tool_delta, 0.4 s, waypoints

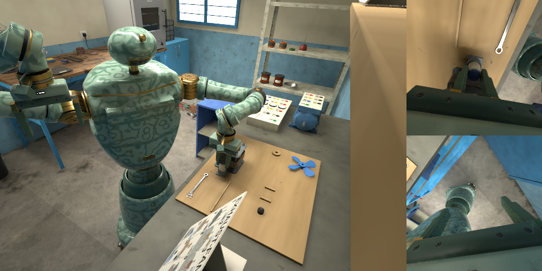R -392 317 497, 0 100 0, -86 0 -51, 110. L 96 563 645, 0 100 0, -87 0 50, 27. Base. Camera 633, 2 56 83, 100 -3 0

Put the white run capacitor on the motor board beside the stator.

R500500500 L500499502500500500515 B500500500
